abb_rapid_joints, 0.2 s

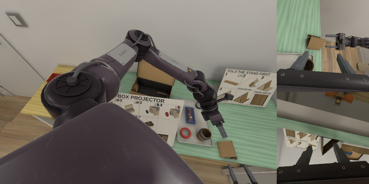R joints 5 38 -30 68 -24 33 2, 524 -201 792, 64 72 -25, -76 58 -29, 58. L joints 79 36 -108 89 -23 16 -75, 529 -19 932, 10 -74 -66, -68 -54 50, 77. Torso joints 797. Base. Head 54 54. Camera 98 58 1499, 34 48 -81, 81 -59 0
T_ROB_R: MoveAbsJ [4.9,38.4,-30.4,67.8,-23.7,33.0,1.8], vmax, fine, tool0;
T_ROB_R: g_MoveTo 57.7;
T_ROB_L: MoveAbsJ [79.2,35.9,-107.7,88.6,-22.9,16.0,-75.0], vmax, fine, tool0;
T_ROB_L: g_MoveTo 77.2;
Set_torso [797.4];
Set_base [0.0,0.0,0.0];
Set_head [54.1,54.0];

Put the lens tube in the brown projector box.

T_ROB_R: MoveAbsJ [9.7,47.1,-36.0,73.5,-30.1,24.0,-1.4], vmax, fine, tool0;
T_ROB_R: g_MoveTo 76.3;
T_ROB_L: MoveAbsJ [80.6,35.2,-112.5,85.6,-20.0,22.0,-91.1], vmax, fine, tool0;
Set_head [54.0,53.9];
